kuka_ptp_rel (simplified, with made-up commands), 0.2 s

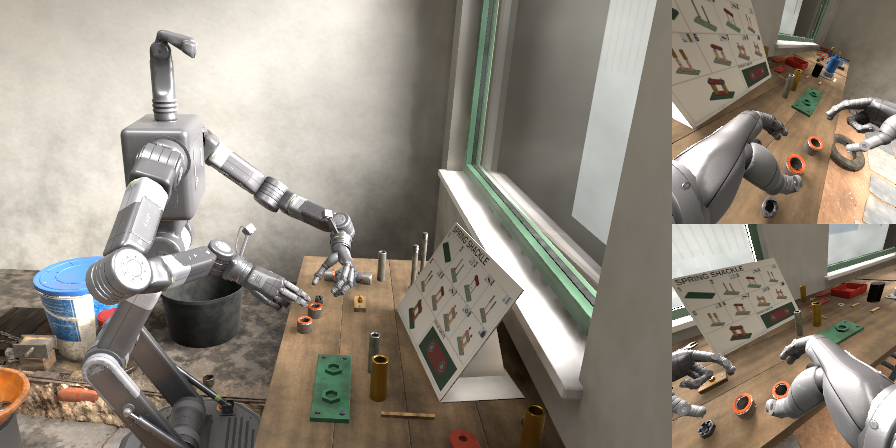R joints -18 64 -35 139 -31 -70 147, 333 -279 101, 65 36 -66, 56 -82 10, 66, tips 15 6 125, 23 87 126, 6 88 126, -10 40 66, -21 39 59. L joints 51 3 -66 57 104 -53 -9, 422 -177 80, -62 -50 -61, -63 78 0, 66, tips 15 -6 124, 23 -87 126, 7 -88 125, -10 -40 66, -21 -39 59. Torso joints 392. Base. Camera 295 -1535 739, 10 94 -33, 99 -10 3

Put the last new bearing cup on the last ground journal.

R: PTP_REL {A1 -3.72, A2 0.33, A3 1.89, A4 -0.26, A5 -0.76, A6 -0.43, A7 7.06}
R: GRIP(66.5)
L: PTP_REL {A1 0.02, A2 -0.05, A3 0.01, A4 -0.11, A5 0.02, A6 -0.03, A7 -0.04}
L: GRIP(66.3)
